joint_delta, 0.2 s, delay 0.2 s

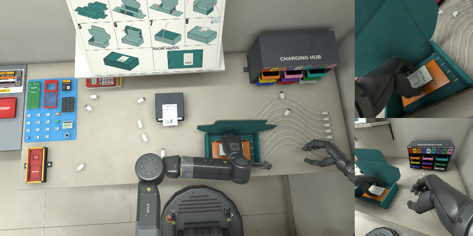R joints -9 54 37 118 91 -76 26, 375 -359 977, 3 65 -76, 100 -4 0, 26, tips 15 27 124, 21 67 125, 4 67 125, -13 68 122, -28 70 109. L joints 79 3 -91 100 40 -93 93, 424 -106 860, -4 0 -100, -100 5 4, 45, tips 15 -14 125, 21 -73 125, 4 -73 125, -12 -73 121, -27 -89 109. Torso joints 268. Base. Camera 315 127 1984, 22 -1 -98, -5 -100 0

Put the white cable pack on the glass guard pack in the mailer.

R500500500500500500500501t500500500i500500500m500501500r500500500l500500500 L497500498499497502500503t500501500i500499500m500499500r500497500l500499499 B500500500
